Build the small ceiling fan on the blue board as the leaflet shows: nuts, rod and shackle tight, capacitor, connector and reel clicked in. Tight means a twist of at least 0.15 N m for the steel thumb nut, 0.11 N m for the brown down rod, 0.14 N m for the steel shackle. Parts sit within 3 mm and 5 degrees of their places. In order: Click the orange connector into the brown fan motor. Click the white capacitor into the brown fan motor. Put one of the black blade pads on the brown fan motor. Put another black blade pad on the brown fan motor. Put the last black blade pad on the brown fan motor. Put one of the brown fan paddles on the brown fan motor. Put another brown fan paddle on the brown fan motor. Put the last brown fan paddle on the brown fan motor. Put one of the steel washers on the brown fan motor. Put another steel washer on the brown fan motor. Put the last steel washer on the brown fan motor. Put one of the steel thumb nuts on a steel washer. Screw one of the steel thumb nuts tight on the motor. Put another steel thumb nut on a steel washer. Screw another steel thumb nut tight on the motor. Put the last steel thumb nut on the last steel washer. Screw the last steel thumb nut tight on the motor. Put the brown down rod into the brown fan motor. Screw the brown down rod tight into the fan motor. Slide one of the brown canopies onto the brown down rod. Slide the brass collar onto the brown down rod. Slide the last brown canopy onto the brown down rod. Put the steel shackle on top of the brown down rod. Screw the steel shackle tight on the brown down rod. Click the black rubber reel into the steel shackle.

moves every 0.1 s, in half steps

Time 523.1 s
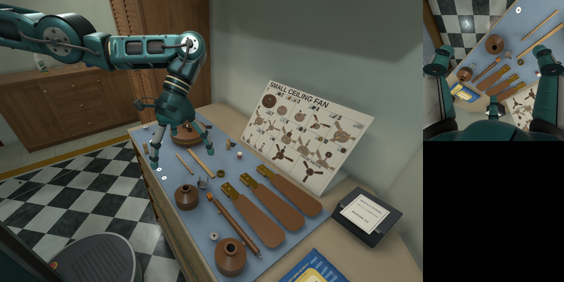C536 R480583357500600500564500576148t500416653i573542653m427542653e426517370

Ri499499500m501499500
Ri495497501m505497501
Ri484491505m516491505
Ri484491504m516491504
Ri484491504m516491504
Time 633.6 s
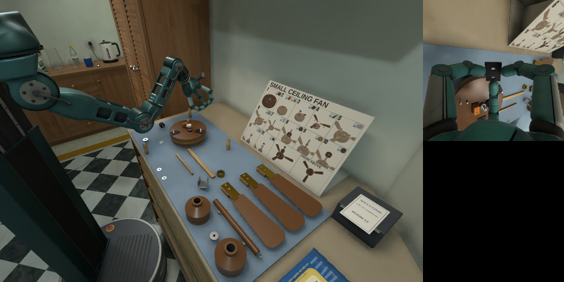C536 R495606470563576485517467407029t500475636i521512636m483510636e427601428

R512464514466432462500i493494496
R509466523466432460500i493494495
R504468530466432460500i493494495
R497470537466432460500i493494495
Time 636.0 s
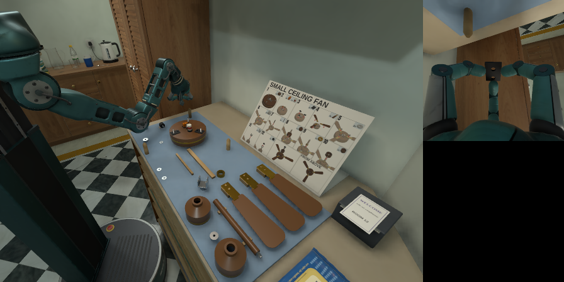C536 R456609504480575563408463514029t500475637i521512637m483510636e421603432

R501542467462434463500i493494495
R514544468462434463500i494494495
R528550468462436463500i494494495
R540556472462440463500i494494495
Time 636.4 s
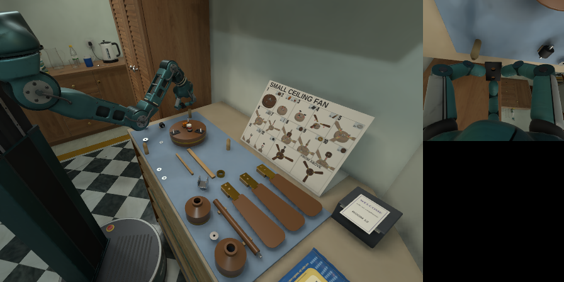C536 R460620497480594529404488474029t500475637i521512636m483510636e421602433

R552564479464444463500i494494495
R553568488469454468500i494494495
R550570495474466473500i494494495
R538564499483478480500i494494496
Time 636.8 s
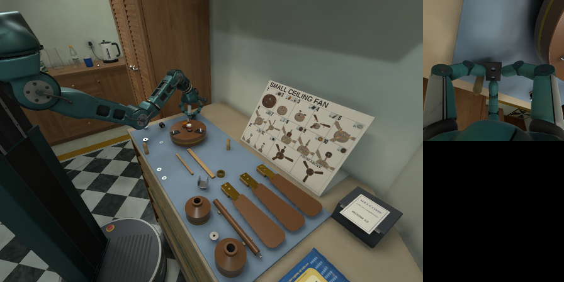C536 R472635494496600503415498447029t500475637i521512636m483510636e421601434

R524552499490488487500i494494496
R510536499i494494496
R504520499i494494496
Ri494493496
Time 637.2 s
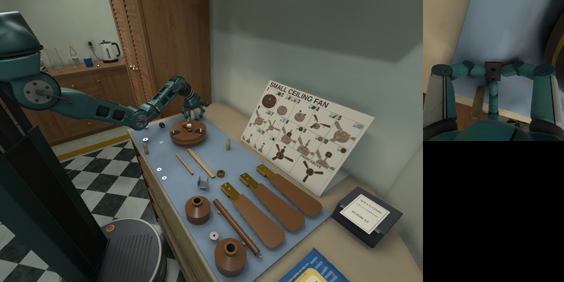C536 R474641493500600500417500444029t500476637i521512636m483510636e421602433

R500504500i493493495m501499500
Ri493493495
Ri493493495
Ri494493495
R500502500498498500500t500503498i497497498m501500500
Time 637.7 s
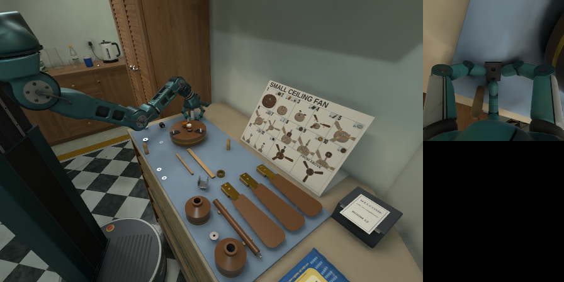C536 R474641494500600501417500444029t500476636i521512636m483510636e421602433

Rt500499500i499500500
R500502500500500500500i501501500m499501500
Rt500498500i502501500m498501500
Rt500497500i503502500m497502500
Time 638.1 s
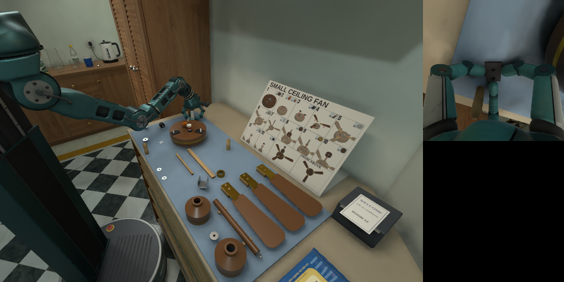C536 R474641494500600500417500444031t500474636i521512636m482510636e421602433

Rt500496500i503502500m497502500
Ri504502500m497502500
Rt500497500i504502500
Ri502501500
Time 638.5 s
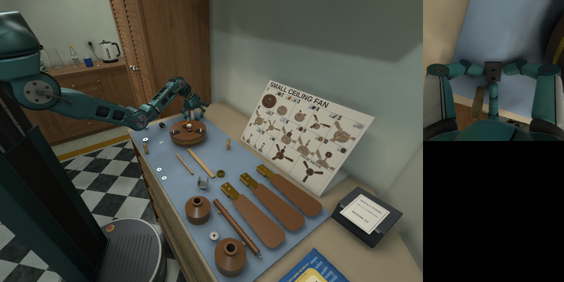C536 R474641494500600500417500444039t500470636i525515636m479512636e421602433

Rt500501500i500500501m497502501
Rt500499501i497499499m499500500
Rt500501500i495497498m503498498
Rt500502499i495497498m503498498
Rt500501500i501501501m497502501
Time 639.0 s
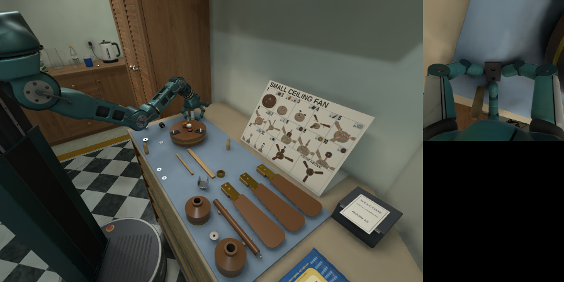C536 R474641493500600500417500444035t500471636i521512635m480512635e421602433

hold
R500498500t500499501i504502502
R500492500
R500478500498502500500
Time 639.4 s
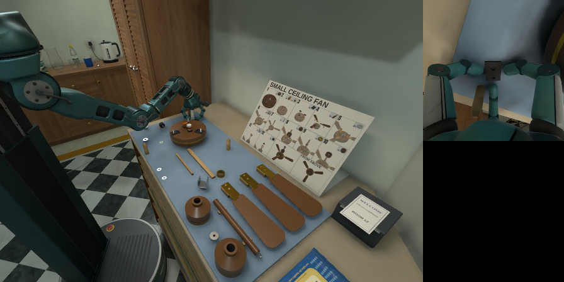C536 R474640493500600500417500444041t500471637i525514637m475514636e421602433

R500462498498506502500
R498448498497518505500
R498444498495534507500
R502448500495550507500
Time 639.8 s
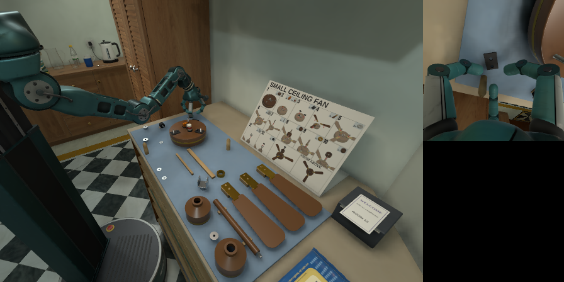C536 R474631493497600498410496456041t500471637i525514637m475514636e422596437

R506462499495564507500
R510482499497572505500
R512502498498576498500
R510518497497572492500
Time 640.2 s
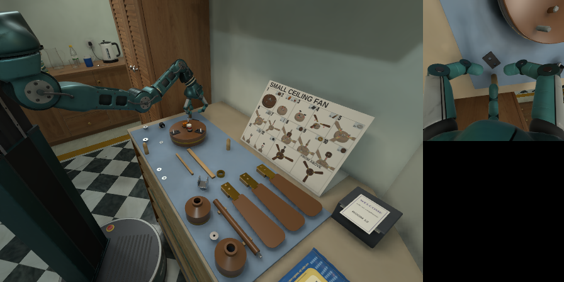C536 R476627493494600499401494512041t500471637i525514637m475514636e425586443

R506530497499562490500
R502534500501546490500
R502530500501530492500
R502520500499516496500
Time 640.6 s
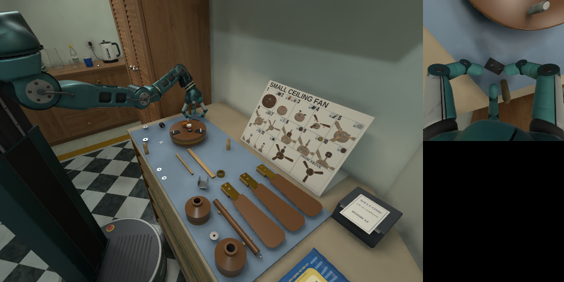C536 R477634492500600500409500542041t500471637i525514637m475514636e424583445

R500508500500506498500
hold
hold
hold
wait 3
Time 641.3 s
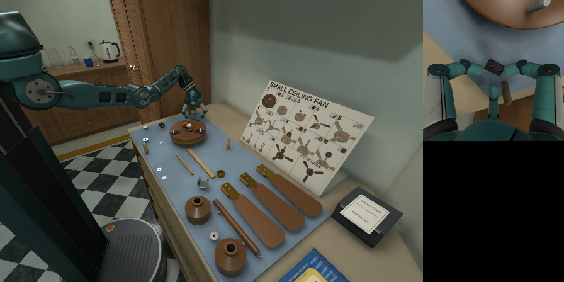C536 R476634493500600500410500543041t500471637i525514637m475514636e424583446

R500510500
R500522500
R500532500
R500532500
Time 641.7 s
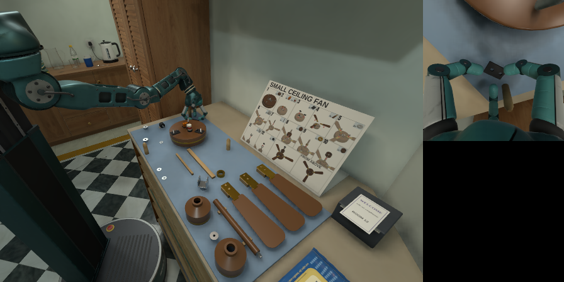C536 R476637493500600500410500543041t500471637i525514637m475514636e423583446

R500524500
R500514498
hold
hold
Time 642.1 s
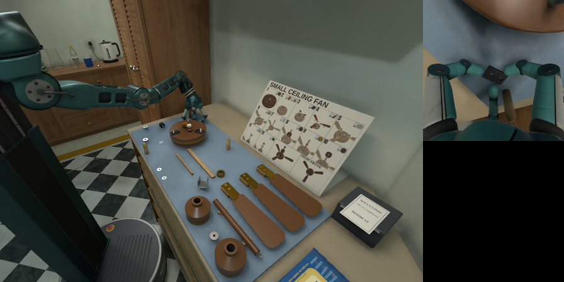C536 R476641492500600500410500543041t500471637i525514636m475514636e423583445

Rt500507500i496498500m504498500
hold
R500504500i496498500m504498500
Rt500503500i496498500m504498500
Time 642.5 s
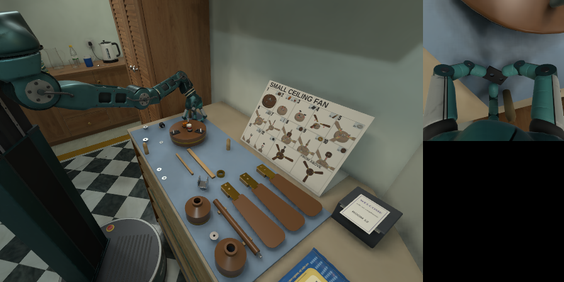C536 R477641492500600500410501543033t500477637i522513636m478513636e423583445

Rt500502500i496498500m504498500
R500504500t500502500i500500501m500500501
Rt500499499i498499499m502499499
Rt500501498i495497497m505497497
Rt500503497i493496496m507496496
hold
Rt500502499
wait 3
R500502500
R500500500
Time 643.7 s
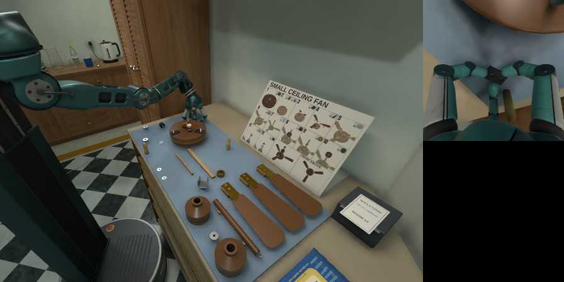C536 R477641492500600500410500543030t500479635i521512636m479512637e423583445

R500496500
R500490500
R500482500
R500472500
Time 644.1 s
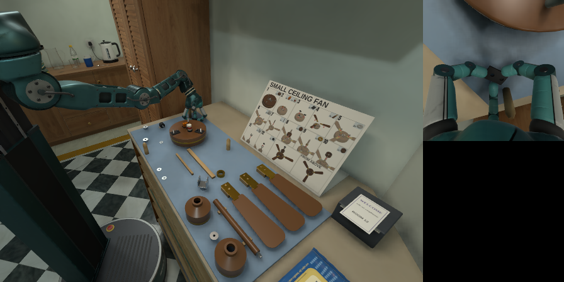C536 R477639493500600500410500543030t500479635i521512636m479512637e423583445

R500470500
R500474500
R500484498
R500492500
